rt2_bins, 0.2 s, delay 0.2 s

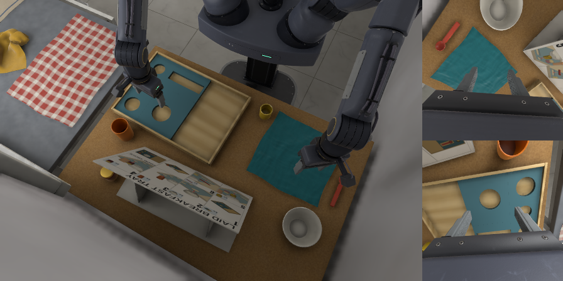R 501 -238 923, 0 0 -100, -21 -98 0, 87. L 560 303 965, 11 -8 -99, 54 -83 13, 60. Base. Camera 879 165 1792, -33 -17 -93, -38 92 -3

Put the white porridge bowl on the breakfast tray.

0 156 110 126 128 128 112 53 144 146 108 118 122 173 116 128 128 128
